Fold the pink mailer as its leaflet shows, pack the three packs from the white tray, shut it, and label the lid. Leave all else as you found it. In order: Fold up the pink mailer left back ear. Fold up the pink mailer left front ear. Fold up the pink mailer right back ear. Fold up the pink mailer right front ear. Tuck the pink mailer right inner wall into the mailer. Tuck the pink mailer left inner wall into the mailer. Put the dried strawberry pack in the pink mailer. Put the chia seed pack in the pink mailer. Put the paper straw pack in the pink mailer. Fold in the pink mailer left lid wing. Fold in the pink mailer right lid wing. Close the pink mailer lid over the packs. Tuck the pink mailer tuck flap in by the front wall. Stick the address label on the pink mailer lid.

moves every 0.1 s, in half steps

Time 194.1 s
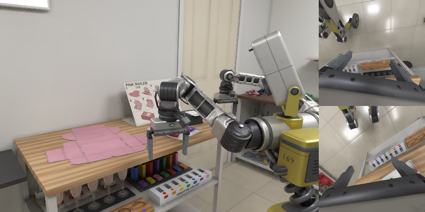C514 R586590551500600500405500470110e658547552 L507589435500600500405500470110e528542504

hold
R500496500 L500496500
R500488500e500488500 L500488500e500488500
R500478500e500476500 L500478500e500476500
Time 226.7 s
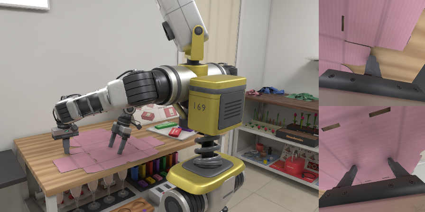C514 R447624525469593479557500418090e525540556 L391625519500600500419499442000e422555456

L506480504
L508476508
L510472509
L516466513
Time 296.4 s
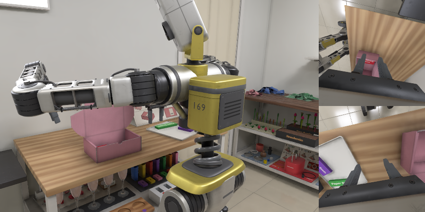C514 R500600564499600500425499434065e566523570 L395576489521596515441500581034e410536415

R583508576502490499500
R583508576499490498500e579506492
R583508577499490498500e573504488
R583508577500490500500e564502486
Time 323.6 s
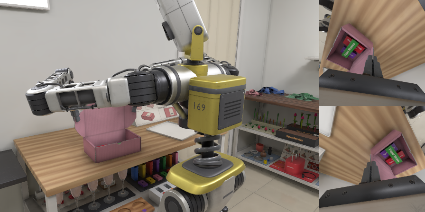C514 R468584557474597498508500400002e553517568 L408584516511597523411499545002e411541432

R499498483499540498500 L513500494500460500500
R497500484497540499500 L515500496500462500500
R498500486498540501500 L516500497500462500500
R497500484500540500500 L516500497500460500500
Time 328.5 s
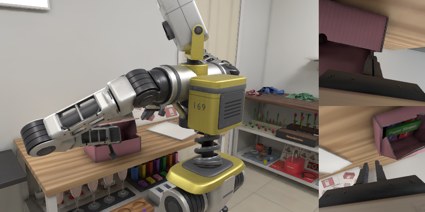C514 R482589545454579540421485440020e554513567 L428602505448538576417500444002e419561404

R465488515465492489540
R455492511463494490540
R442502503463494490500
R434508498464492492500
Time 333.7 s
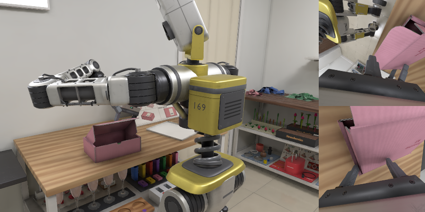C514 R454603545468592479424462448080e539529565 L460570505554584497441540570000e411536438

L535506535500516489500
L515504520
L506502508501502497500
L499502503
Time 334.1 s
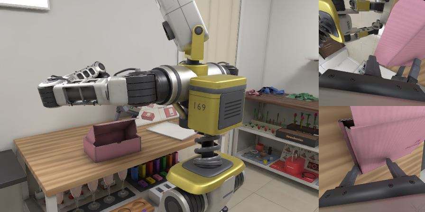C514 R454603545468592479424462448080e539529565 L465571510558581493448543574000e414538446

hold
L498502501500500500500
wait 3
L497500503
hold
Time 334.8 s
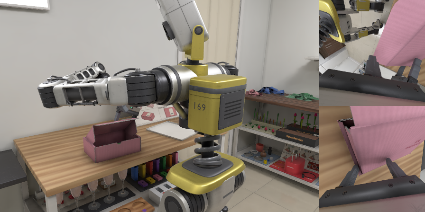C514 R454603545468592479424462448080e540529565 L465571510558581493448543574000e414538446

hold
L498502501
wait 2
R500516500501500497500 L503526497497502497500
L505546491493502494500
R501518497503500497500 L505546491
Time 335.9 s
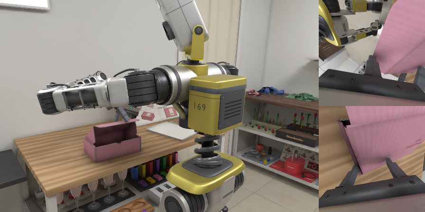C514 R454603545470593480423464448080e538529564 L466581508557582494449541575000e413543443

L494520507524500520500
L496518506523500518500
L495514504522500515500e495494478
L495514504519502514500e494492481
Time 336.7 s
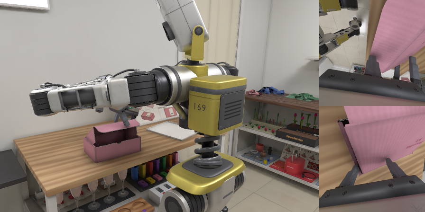C514 R454603545470593481423465447080e538529564 L466587509535591521444503583000e411542435

L493514509516500513500
L492518512512500512500
L488524514507498510500
L487524516506498508500
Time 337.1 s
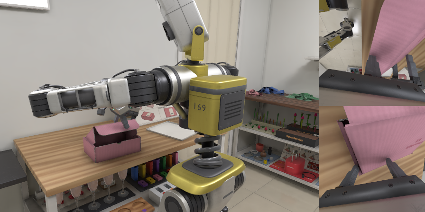C514 R454603545470593481423464447080e538529564 L465590511528592529444491583000e412543434

L486522519506498508500
L485520520507498510500
L485518522507498510500
L485514522506500508500
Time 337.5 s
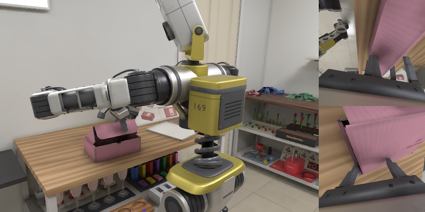C514 R454603545470593481422464448080e538529564 L463594513521592533444484581000e412545435

L485512522506500508500
R501518497500498496500 L486514519
R501518497503498492500 L488518514502498504500
R501520497507498491500 L493520509
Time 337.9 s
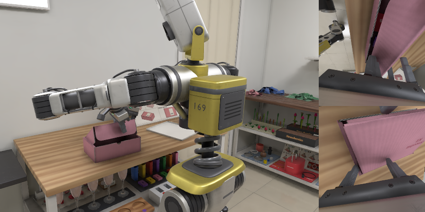C514 R454603545472594481422466448080e537529564 L461597516518592535445480581000e412546436

R501520497507498491500 L495520504
R501522497506500489500 L498520501
R501522497508500488500 L499522498
R501522497508498488500 L503526497
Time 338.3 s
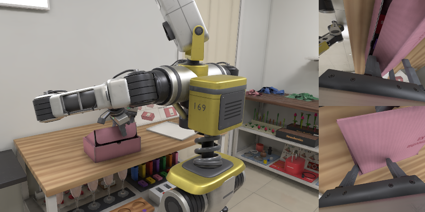C514 R454604545478597486420474446080e533527562 L461602516517592535445479581000e413548436

R501522497508498488500 L504526494
R501524497507500486500 L508514488
R501524497509500485500 L512500482
R501526497511500484500 L512488477
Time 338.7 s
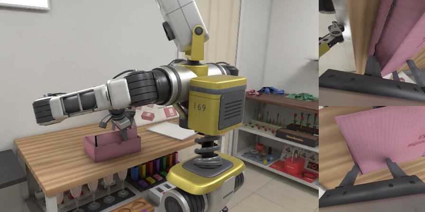C514 R453605545486599491418484445080e528527559 L463604513517592536445479581000e413550434

R501526497511500484500e464502476 L512486473
R501526497510500483500e465502474 L507484475
R501528497510500483500 L502484480
R502526499509502485500 L499488487
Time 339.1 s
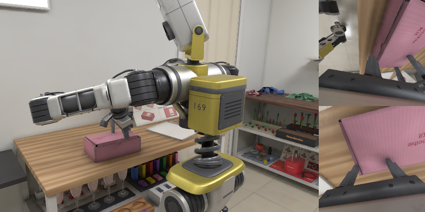C514 R453607545498600499418498443080e521526554 L465601508517592536445479581000e412548430

R502524499507502491500 L496492495
R502522499504502494500
R502524499 L498500501
hold
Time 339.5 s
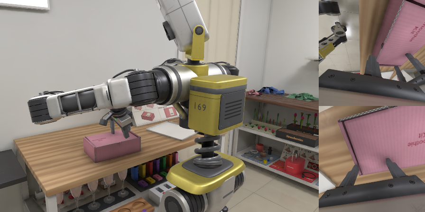C514 R453607544501600501417501444079e519526552 L465599507517592536445479581000e412548430

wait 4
L496502502
hold
hold
R502514499 L484498503496500502520
R504504500504500494500 L470494502493500503500
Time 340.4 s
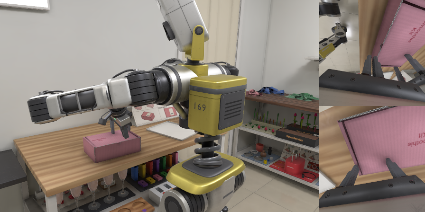C514 R453607545501600501417502444080e519526552 L463599507516593534445480581019e412547430

R513488501511496495500 L459490500489500505500
R524474505520494500460 L451486497487498506500
R542462521526490504460 L449484498487498506500
R557464536531488506460e543430519 L449486498485500506500
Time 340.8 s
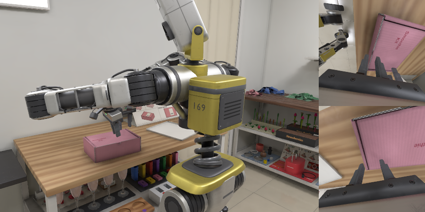C514 R460601547499599516421509440037e523519554 L453596506513596525445486582020e411543429

R571476554534488507481 L449488498486500508500
R579486566531488506500 L451486497486498508500
R582496569531488506500e575486537 L449486498486498508500
R580500566533488505500e582516543 L449486498485500506500
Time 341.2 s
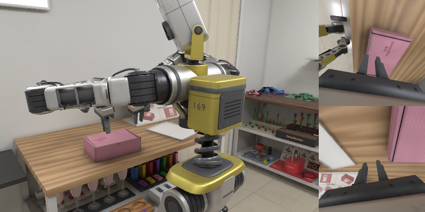C514 R477599561491592539425520436026e536509560 L442593506507599515445491583020e411540431

R581502557533488505500e586536543 L449488498485500506500
R581500552534488503500e588542538 L449486498485498506500
R585500546535488496500e577540528 L449486498486498508500
R587500541535490489500e569544518 L451488497488498507500
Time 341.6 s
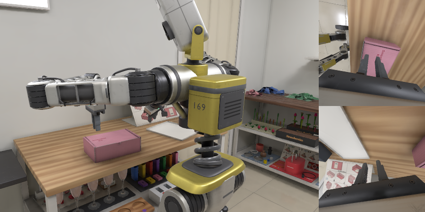C514 R492599571486581557430533436026e555517568 L432590506503600506445497583020e411537433

R591500535536492487500e572550515 L460490498490500507500e500482511
R596500531535492485500e578556510 L473492498493500503500e501488506
R600498529535492485500e588558501 L487494499496500502500e501494502
R600500529536492487500e595556494 Le499500498
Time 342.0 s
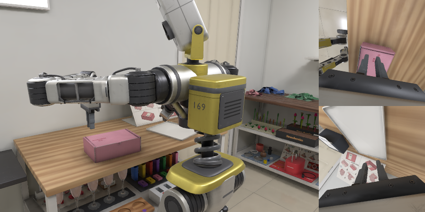C514 R515599578490563577440558445026e572529570 L426589505500600500445500583020e411534434

R597500528536492487500e596552485
R593502530533492486500e603546475
R587502535533490486500e605538466
R579504536531486487500e606528457 L500502500
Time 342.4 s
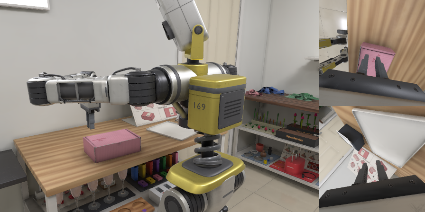C514 R535599585489544589450575457026e594538565 L426589505500600500445500583020e411534434

R568504536527478486500e604508449
R562504537522472484500e599490442
R557504536519470483500e588480441
R553506538517472484500
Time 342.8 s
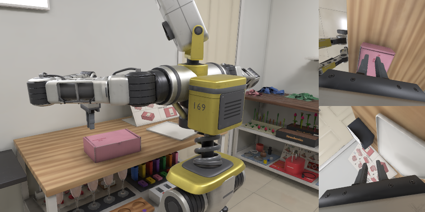C514 R548600593476531592468587462026e615538554 L426589505500600500445500583020e411534434

R556508544517472484500
R561510550518470486500
R560512555517470484500
R556512554517470484500
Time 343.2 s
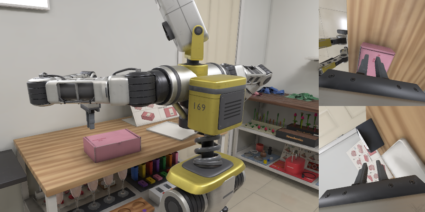C514 R561602604459523588486594469026e625533544 L426589505500600500445500583020e411534434

R549514553517470484500
R544514551517472484500
R535514550517472484500
R527514547517472484500
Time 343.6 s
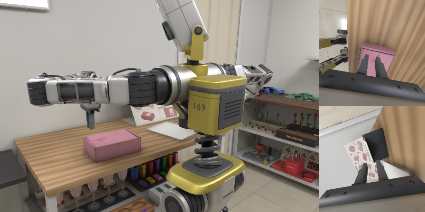C514 R570606615444519580504598480026e626532544 L426589505500600500445500583020e411534434

R518512538513478486500
R514508527509486492500
R507504517505492496500
hold
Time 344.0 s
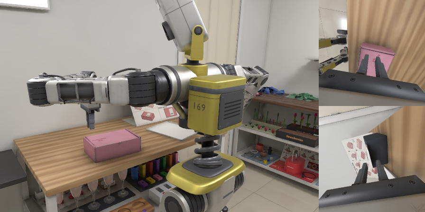C514 R573607620437517576511598486026e623535547 L426589505500600500445500583020e411534434

hold
R500500500
hold
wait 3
L502500499
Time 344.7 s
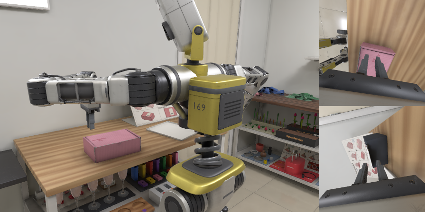C514 R573607620437517576511598486026e623535547 L426589505500600500445500583020e411534434

hold
hold
hold
R489500509
R480500519
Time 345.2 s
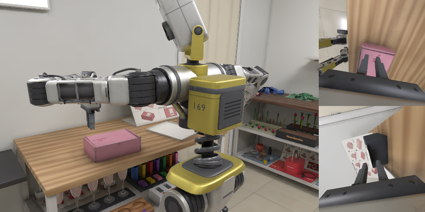C514 R572607621437517576511598486026e622535547 L426589505500600500445500583020e411534434

R476500526 L500500500
R480500524
R485500520
R492500512
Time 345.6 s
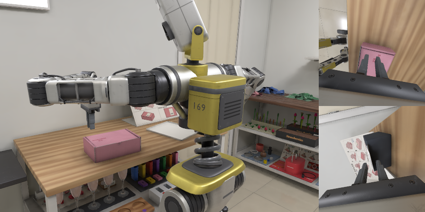C514 R567607626437517576511598487026e619537550 L426589505500600500445500583020e411534434

R496500506
R499500503
R498500501
R500500500500500500474
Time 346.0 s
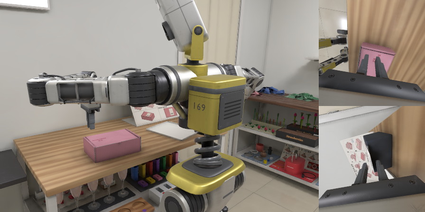C514 R567607627437517576511598486026e619537550 L426589505500600500445500583020e411534434

R500500500
hold
hold
hold
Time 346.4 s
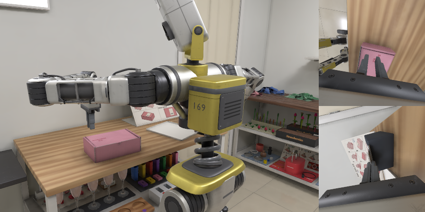C514 R567606627437516576509599487000e619537550 L426589505500600500445500583020e411534434

hold
R502504499
R502500499
R503490497
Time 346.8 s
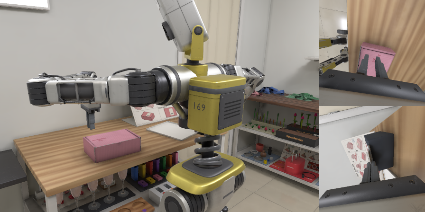C514 R567606627437517576510599486000e619537550 L426589505500600500444500583020e411534434

R504476494
R507462491
R507450491
R503448488502498499500
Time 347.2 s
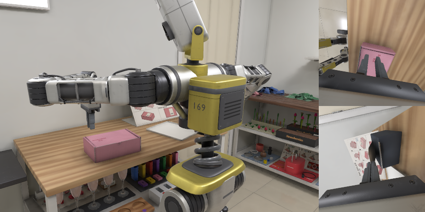C514 R568597625437517576511598486000e625533545 L426589505500600500445500583020e411534434

R482462473504490500500
R454480454505482502500
R430494439505482502500
R419500428505484502500
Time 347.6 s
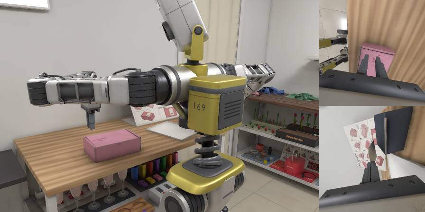C514 R557593614429514569511599491000e627531541 L426589505500600500445500583020e411534434

R412502422507484501500
R411504421507482501500
R413504420508480503500
R415502419508480503500
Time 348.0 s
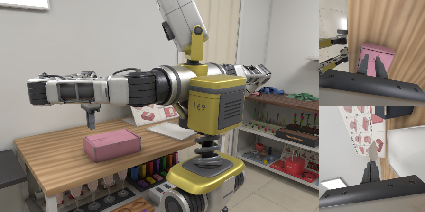C514 R539594597420509560510599498000e625533545 L426589505500600500445500583020e411534434

R417502418513484499500
R417500418518488497500
R421498417521490493500e458526538
R422498416525492492500
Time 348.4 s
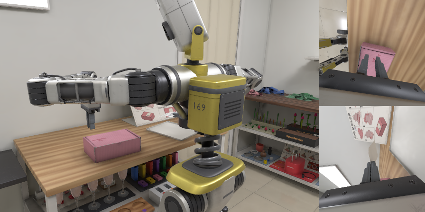C514 R521594579416505553513598513000e618538551 L426589505500600500445500583020e411534434

R423496418527494493500 L500500500
R424500415525494492500
R422496416525494492500
R421496417527494493500
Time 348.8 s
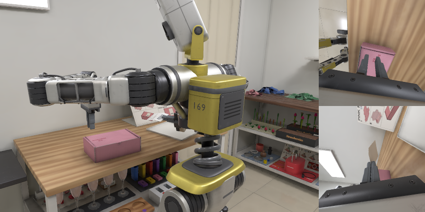C514 R507593563414500551517594529000e604547559 L426589505500600500445500583020e411534434

R420498419527494493500e409556526
R418500422521496493500e401556519
R419500428499504498500e398562505
R424500435480514504500e395572489
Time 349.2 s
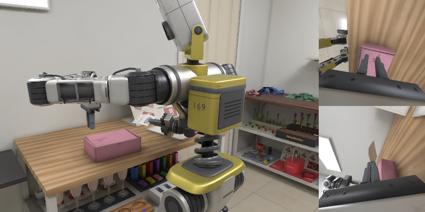C514 R487593545414498551521590537000e583560563 L426589505500600500445500583020e411534434

R425500437471520508500e392574477
R422502440467520510500e392572462
R420502441467520510500e395566447
R419502443467520510500e397560438
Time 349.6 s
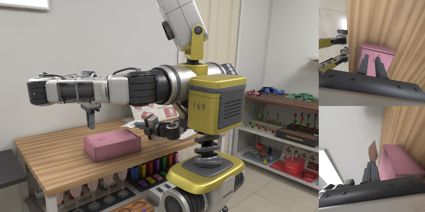C514 R471593532423506563518598512000e560575555 L426589505500600500445500583020e411534434

R419502443469520509500e402552429
R422502446469518509500e411540425
R439502459475514507500e433526440
R460502472484510503500e456514458
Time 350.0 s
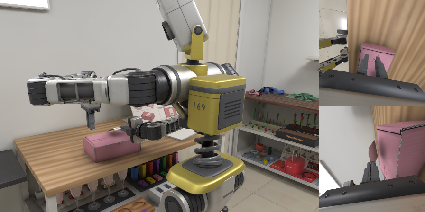C514 R456594522431516570513599490000e542584540 L426589505500600500445500583020e411534434

R478500485492504501500
R491500493496502502500
hold
hold
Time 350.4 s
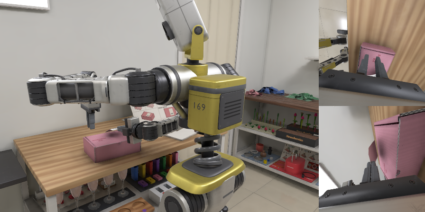C514 R454594521432518571512598487000e538585536 L426589505500600500445500583020e411534434

hold
R497508497500502500500 L513506520501500502493
R492516492500504500500 L525514544
R495524493 L539520566
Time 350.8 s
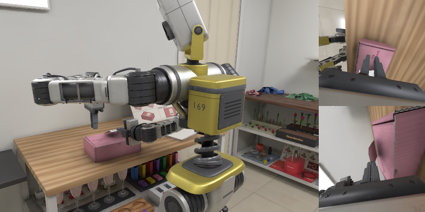C514 R453596520433517573512598487000e537586535 L429591511499600500445499583013e411535439

R500526496 L547524578503500501500
R505526496 L551526583
R505524496 L548528582503500501500
R503522497 L545536574503500501500
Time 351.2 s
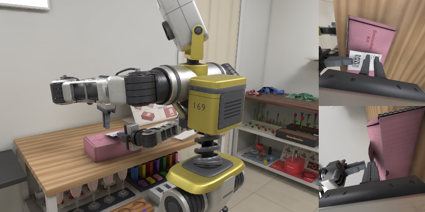C514 R454602519433517573512598487000e538587533 L440596528499600501445498583013e418539457

R503520497 L538544564e538518558
L524544540503500501500e527516536
L510540518e513516516
L502534504e504518500
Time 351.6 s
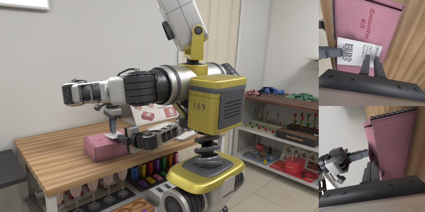C514 R454604519433518572512598487000e539588532 L444606536498600502445497583013e424542466

R500500500500500500512 L500528500e502512499
R500498500 L499516498
R502496499 L499512498
hold
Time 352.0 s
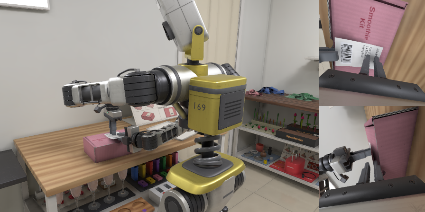C514 R454603518433517572512598487012e539588532 L444607536498600503445496583013e424544466

R503496497
R512496486
R523494477 L499510498
R537486490503500501500 L499500498
